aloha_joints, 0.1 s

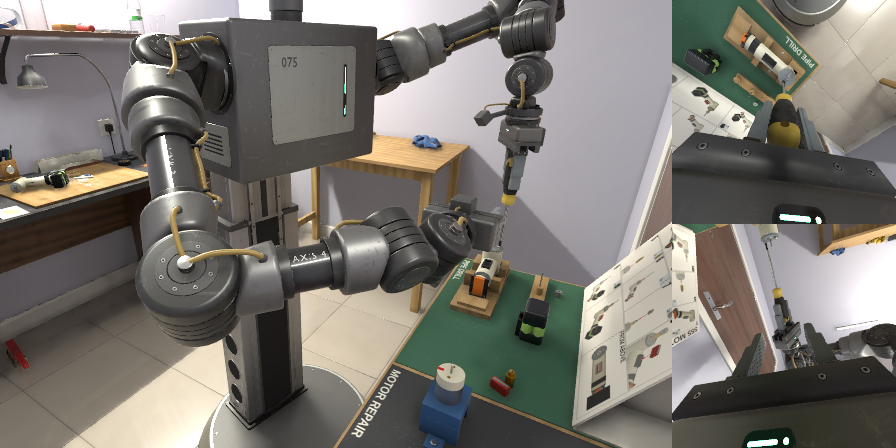R joints 55 24 -71 101 -27 23 55, 442 95 1034, -21 98 -6, -98 -21 0, 54. L joints 123 46 -121 133 -70 12 -146, 409 304 1035, 1 0 -100, -66 75 -1, 32. Torso joints 763. Base. Camera 744 -547 1291, -65 65 -39, 70 71 1
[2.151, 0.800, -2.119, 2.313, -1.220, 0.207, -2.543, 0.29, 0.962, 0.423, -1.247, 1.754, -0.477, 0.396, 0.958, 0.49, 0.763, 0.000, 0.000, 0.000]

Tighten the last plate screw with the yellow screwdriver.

[2.152, 0.797, -2.099, 2.314, -1.239, 0.225, -2.001, 0.21, 0.962, 0.424, -1.247, 1.755, -0.476, 0.397, 0.957, 0.49, 0.763, 0.000, 0.000, 0.000]
